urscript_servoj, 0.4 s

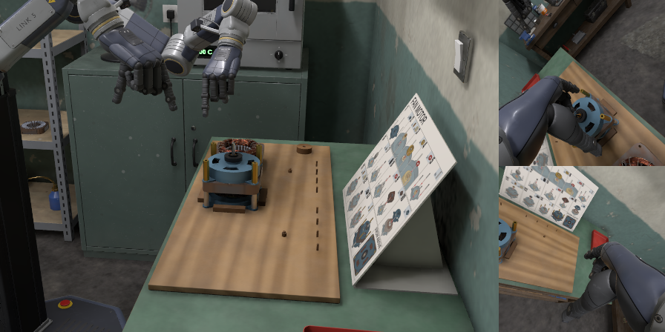R joints 49 77 -53 98 57 -98 32, 534 -250 317, 0 0 -100, 100 0 0, 72, tips 15 -12 123, 15 106 124, 6 44 75, -10 40 66, -21 39 59. L joints 16 65 -40 66 74 -98 -53, 543 59 222, 0 0 -100, 0 100 0, 72, tips 15 12 123, 15 -106 124, 6 -44 75, -10 -40 66, -21 -39 60. Torso joints 644. Base. Camera 1085 -1185 643, -32 86 -39, 94 35 2
servoj([0.8545, 1.3500, -0.9286, 1.7137, 0.9873, -1.7018, 0.5616]) # right
rq_move(64) # right
set_thumb([0.015, -0.012, 0.123]) # right
set_index([0.015, 0.106, 0.124]) # right
set_middle([0.006, 0.044, 0.075]) # right
set_ring([-0.010, 0.040, 0.066]) # right
set_little([-0.021, 0.039, 0.059]) # right
servoj([0.2754, 1.1404, -0.7018, 1.1579, 1.2984, -1.7100, -0.9304]) # left
rq_move(64) # left
set_thumb([0.015, 0.012, 0.123]) # left
set_index([0.015, -0.106, 0.124]) # left
set_middle([0.006, -0.044, 0.075]) # left
set_ring([-0.010, -0.040, 0.066]) # left
set_little([-0.021, -0.039, 0.060]) # left
set_torso([0.644])
set_base([0.000, 0.000, 0.0000])

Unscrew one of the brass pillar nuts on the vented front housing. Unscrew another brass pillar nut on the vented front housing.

servoj([0.8569, 1.3512, -0.9256, 1.7233, 0.9902, -1.7078, 0.5671]) # right
set_index([0.016, 0.106, 0.124]) # right
set_middle([0.006, 0.043, 0.075]) # right
set_ring([-0.010, 0.041, 0.066]) # right
servoj([0.2801, 1.1375, -0.7014, 1.1715, 1.2991, -1.7138, -0.9243]) # left
set_index([0.016, -0.106, 0.124]) # left
set_middle([0.007, -0.044, 0.075]) # left
set_base([0.076, -0.072, 0.1459])
